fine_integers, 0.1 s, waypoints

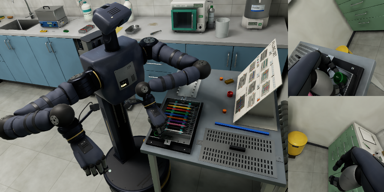R 459 -401 1083, 0 0 -100, 100 0 0, 5, tips 15 33 124, 16 61 125, 6 44 74, -10 40 66, -21 39 59. L 384 -69 919, 0 0 -100, -98 20 0, 15, tips 15 -25 124, 16 -65 126, 6 -45 65, -10 -42 57, -22 -41 52. Base. Camera 924 -531 1707, -62 48 -61, 68 72 -13
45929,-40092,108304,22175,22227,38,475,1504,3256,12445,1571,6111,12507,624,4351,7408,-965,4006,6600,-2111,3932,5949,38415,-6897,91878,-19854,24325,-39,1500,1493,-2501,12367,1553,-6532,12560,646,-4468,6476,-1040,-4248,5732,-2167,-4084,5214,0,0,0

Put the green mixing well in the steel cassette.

45925,-40080,108281,22114,22290,48,564,1511,3236,12449,1548,6074,12510,615,4406,7320,-973,4066,6517,-2089,3935,5953,38383,-6894,91298,-19783,24415,44,67,1597,-3213,12219,1634,-5849,12407,643,-4479,6481,-964,-4182,5789,-2117,-4044,5241,0,0,1
